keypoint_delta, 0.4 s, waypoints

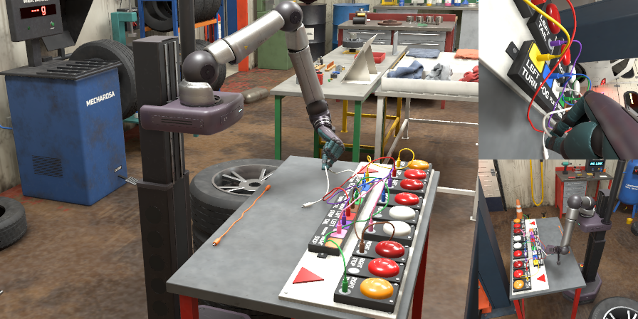R 281 677 1864, -39 76 -52, 76 -5 -65, 0, tips 18 38 126, 18 48 125, 6 45 63, -10 43 56, -22 42 51. Base. Camera 764, -1 33 94, 100 2 0

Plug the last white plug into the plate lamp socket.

R507533518501502500509502495t499519493i501485494m500500501r500500500l501500501 B500500500
